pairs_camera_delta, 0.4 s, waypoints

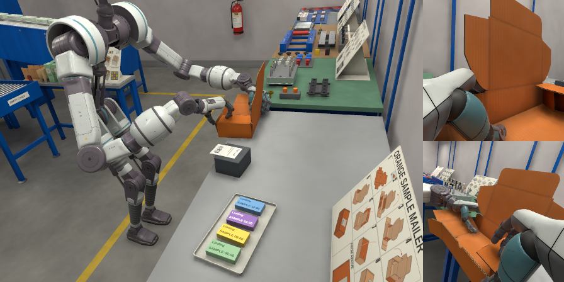R 50 -117 1506, 32 52 79, 87 -50 -2, 61, tips 21 11 153, 30 105 155, 6 80 149. L 250 -159 1656, -6 95 -29, -69 18 70, 36, tips 27 -31 153, 29 -89 155, 6 -86 154. Base. Camera 1565, -10 -85 -51

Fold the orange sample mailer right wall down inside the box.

R: position x=+13 y=+7 z=-4 rotation rx=+4.7 ry=+3.0 rz=-9.5 grip=+8 thumb thumb_x=+0 thumb_y=+0 thumb_z=+0 index index_x=+0 index_y=+0 index_z=+0 middle middle_x=-2 middle_y=+17 middle_z=+7 | L: position x=+0 y=+13 z=+2 rotation rx=-4.1 ry=+0.8 rz=+0.1 grip=+2 thumb thumb_x=-6 thumb_y=+4 thumb_z=+1 index index_x=+0 index_y=+5 index_z=-1 middle middle_x=+0 middle_y=+0 middle_z=+0 | base forward=+0 left=+0 turn_left=+0.0
